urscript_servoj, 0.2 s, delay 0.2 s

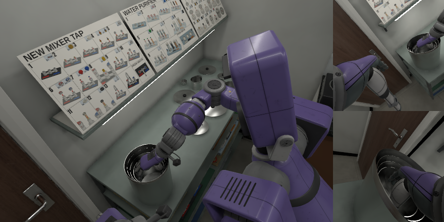R joints 124 8 -95 103 -121 60 -120, 462 175 101, 1 5 -100, 70 71 4, 78, tips 15 3 126, 21 97 126, 4 95 126, -13 97 122. L joints 6 75 84 126 97 -111 23, 304 408 301, 0 0 -100, -100 0 0, 96, tips 15 12 123, 21 -106 124, 4 -106 125, -13 -107 122. Torso joints 362. Base. Camera 65 436 847, 53 -54 -65, -78 -62 -11
servoj([2.1633, 0.1388, -1.6604, 1.7944, -2.1131, 1.0533, -2.0909]) # right
rq_move(48) # right
set_thumb([0.015, 0.003, 0.126]) # right
set_index([0.021, 0.097, 0.126]) # right
set_middle([0.004, 0.095, 0.126]) # right
set_ring([-0.013, 0.097, 0.122]) # right
servoj([0.0973, 1.3105, 1.4745, 2.2039, 1.6958, -1.9359, 0.4022]) # left
rq_move(0) # left
set_thumb([0.015, 0.012, 0.123]) # left
set_index([0.021, -0.106, 0.124]) # left
set_middle([0.004, -0.106, 0.125]) # left
set_ring([-0.013, -0.107, 0.122]) # left
set_torso([0.362])
set_base([0.000, 0.000, 0.0000])

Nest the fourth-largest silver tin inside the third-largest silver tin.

servoj([2.1714, 0.1242, -1.6684, 1.7840, -2.1190, 1.0663, -2.0946]) # right
rq_move(87) # right
set_thumb([0.016, 0.007, 0.125]) # right
set_index([0.021, 0.091, 0.126]) # right
set_middle([0.004, 0.093, 0.126]) # right
set_base([0.000, 0.000, 0.0001])
